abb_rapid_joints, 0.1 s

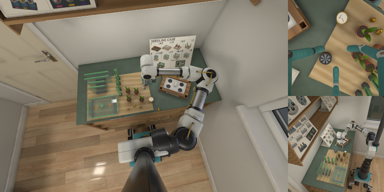R joints 92 42 -85 124 93 -95 -8, 484 -108 162, 0 -1 -100, 1 100 -1, 60, tips 0 -36 199, 31 18 200, -32 18 200. Torso joints 373. Base. Camera 55 -18 1032, 35 -6 -93, -17 -99 0
MoveAbsJ [92.4,42.2,-85.4,124.0,93.4,-94.8,-7.8], vmax, fine, tool0;
g_MoveTo 59.9;
Set_thumb [0.0,-36.2,199.4];
Set_index [31.5,18.2,199.6];
Set_middle [-31.6,18.2,199.5];
Set_torso [372.6];
Set_base [0.0,0.0,0.0];

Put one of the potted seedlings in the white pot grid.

MoveAbsJ [93.0,33.7,-84.3,121.2,94.4,-95.2,-8.5], vmax, fine, tool0;
g_MoveTo 59.7;
Set_thumb [0.0,-36.5,199.4];
Set_index [31.2,18.2,199.0];
Set_middle [-31.3,18.1,199.0];
Set_base [0.0,0.1,0.0];
